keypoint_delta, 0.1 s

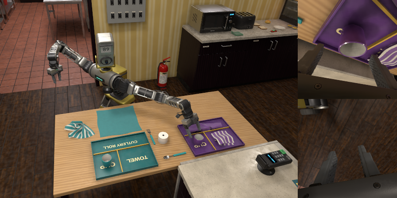R -691 996 1594, 0 100 0, -52 0 -85, 40. L 353 1076 1130, 41 86 -31, 72 -10 68, 85. Base. Camera 1178, 2 58 81, 100 -4 0

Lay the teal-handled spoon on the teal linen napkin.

L491497492505494491497509518 B500500500
